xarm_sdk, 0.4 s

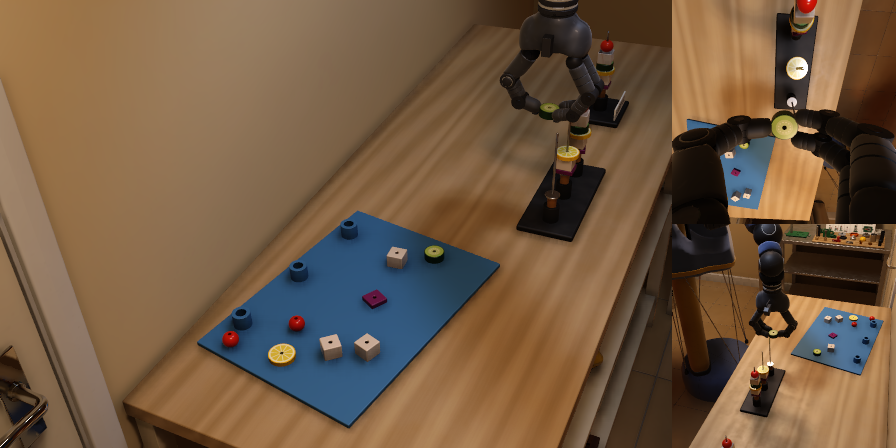R 138 -1021 213, 1 0 -100, -83 55 -1, 24, tips 0 -25 158, 15 22 160, -15 20 160. Base. Camera 545 177 897, -3 -81 -58, -99 9 -8
arm.set_servo_cartesian([138.1, -1021.3, 212.7, -179.7, 0.5, -123.4])
arm.set_gripper_position(132)
arm.move_thumb(0.0, -25.3, 158.3)
arm.move_index(15.2, 21.7, 159.8)
arm.move_middle(-15.2, 20.0, 159.9)
base.move(0.0, 0.0, 0.0)

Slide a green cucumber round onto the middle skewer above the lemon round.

arm.set_servo_cartesian([87.8, -1064.9, 209.9, -179.7, 0.1, -123.5])
arm.set_gripper_position(51)
arm.move_thumb(0.0, -22.4, 157.3)
arm.move_index(15.2, 18.0, 158.2)
arm.move_middle(-15.2, 18.3, 159.2)
base.move(0.0, -0.1, 0.0)
